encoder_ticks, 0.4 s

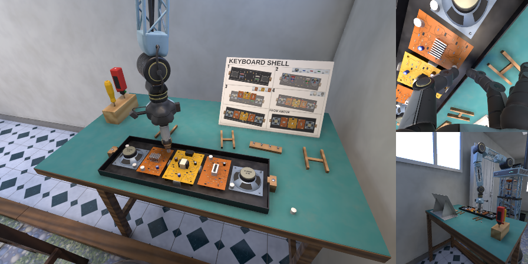R joints 6 74 4 115 28 -10 -74, 522 -16 58, 0 -1 -100, 74 67 -1, 15, tips 0 -19 174, 30 124 157, 0 19 178, -30 124 157. Torso joints 911. Base. Camera 87 -413 523, 69 41 -60, 48 -88 -4
2112,2893,2093,3352,2366,1939,1201,15,0,-19,174,30,124,157,0,19,178,-30,124,157,911,0,0,2048

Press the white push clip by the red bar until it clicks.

2124,2910,2100,3340,2356,1928,1198,19,0,-23,177,30,124,157,0,19,178,-30,124,157,909,0,0,2048
